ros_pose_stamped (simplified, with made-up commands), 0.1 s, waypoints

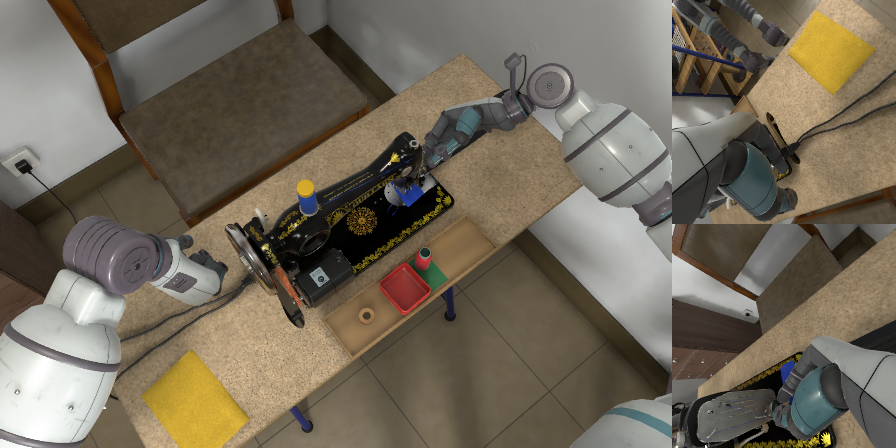R 689 -393 847, -18 96 -20, 75 1 -66, 0, tips 22 44 152, 24 70 154, 9 55 79. L 753 74 927, 63 -34 -70, 78 25 58, 12, tips 21 -35 153, 23 -81 154, 8 -54 93. Base. Camera 324 61 1800, 35 -21 -91, -59 -81 -3
right_pose: {position: {x: 0.6893, y: -0.3935, z: 0.8474}, orientation: {x: -0.676, y: -0.376, z: -0.199, w: 0.602}}
right_gripper: {position: 0.0000}
right_thumb: {thumb_x: 0.0215, thumb_y: 0.0443, thumb_z: 0.1524}
right_index: {index_x: 0.0244, index_y: 0.0696, index_z: 0.1545}
right_middle: {middle_x: 0.0089, middle_y: 0.0550, middle_z: 0.0792}
left_pose: {position: {x: 0.7528, y: 0.0743, z: 0.9272}, orientation: {x: 0.607, y: 0.693, z: 0.088, w: 0.378}}
left_gripper: {position: 0.0124}
left_thumb: {thumb_x: 0.0215, thumb_y: -0.0348, thumb_z: 0.1535}
left_index: {index_x: 0.0233, index_y: -0.0809, index_z: 0.1545}
left_middle: {middle_x: 0.0084, middle_y: -0.0543, middle_z: 0.0931}
base: {forward: 0.0000, left: 0.0000, turn_left: 0.000}

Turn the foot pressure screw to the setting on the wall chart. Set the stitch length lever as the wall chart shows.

right_pose: {position: {x: 0.6878, y: -0.3927, z: 0.8476}, orientation: {x: -0.686, y: -0.326, z: -0.166, w: 0.629}}
right_thumb: {thumb_x: 0.0215, thumb_y: 0.0502, thumb_z: 0.1508}
right_index: {index_x: 0.0255, index_y: 0.0619, index_z: 0.1520}
right_middle: {middle_x: 0.0089, middle_y: 0.0555, middle_z: 0.0789}
left_pose: {position: {x: 0.7635, y: 0.0748, z: 0.9300}, orientation: {x: 0.585, y: 0.735, z: 0.080, w: 0.333}}
left_gripper: {position: 0.0120}
left_thumb: {thumb_x: 0.0209, thumb_y: -0.0349, thumb_z: 0.1533}
left_index: {index_x: 0.0228, index_y: -0.0803, index_z: 0.1546}
left_middle: {middle_x: 0.0086, middle_y: -0.0542, middle_z: 0.0928}
base: {forward: 0.0001, left: 0.0002, turn_left: 0.000}
